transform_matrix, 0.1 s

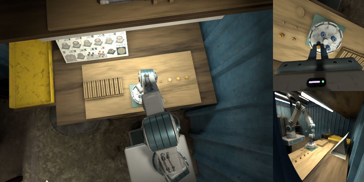R 478 20 118, -3 -1 -100, -37 93 0, 12. Base. Camera 284 122 1128, 18 -5 -98, -23 -97 0
matrix: -0.928 -0.371 -0.028 0.478 -0.370 0.929 -0.013 0.020 0.031 -0.002 -1.000 0.118; gripper: 0.012
base: 0.000 0.000 0.000

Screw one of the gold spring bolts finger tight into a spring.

matrix: -0.928 -0.371 -0.028 0.479 -0.370 0.929 -0.014 0.020 0.031 -0.002 -1.000 0.118; gripper: 0.024
